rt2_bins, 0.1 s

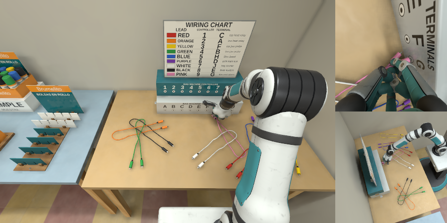R 659 -109 876, 33 -1 -95, 29 -95 10, 10, tips 0 23 109, 12 -5 150, 6 12 150, 2 -3 127, 21 10 84. Base. Head 0 45. Camera 24 186 1557, 71 0 -71, 0 -100 0

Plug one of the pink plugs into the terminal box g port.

0 130 128 129 128 128 128 230 128 128 128 128 128 128 128 128 128 128 128 128 128 128 128 128 128 128 128 128
